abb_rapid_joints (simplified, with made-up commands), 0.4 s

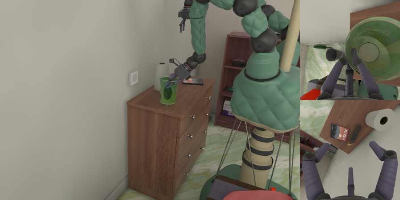R joints -15 63 -17 58 -20 82 18, 684 -72 395, 0 0 -100, 0 100 0, 102. L joints 13 25 34 116 -139 54 -21, 478 325 143, 52 45 -73, 66 -75 1, 10. Torso joints 245. Camera -448 1352 627, 66 -64 -39, -68 -73 3
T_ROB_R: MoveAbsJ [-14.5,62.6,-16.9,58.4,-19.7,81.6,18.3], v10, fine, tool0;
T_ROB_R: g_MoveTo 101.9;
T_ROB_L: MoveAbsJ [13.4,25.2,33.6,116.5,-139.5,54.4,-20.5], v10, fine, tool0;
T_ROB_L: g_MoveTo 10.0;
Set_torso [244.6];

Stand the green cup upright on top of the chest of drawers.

T_ROB_L: MoveAbsJ [13.2,28.0,34.9,114.1,-140.7,55.5,-18.4], v50, fine, tool0;
T_ROB_L: g_MoveTo 0.0;
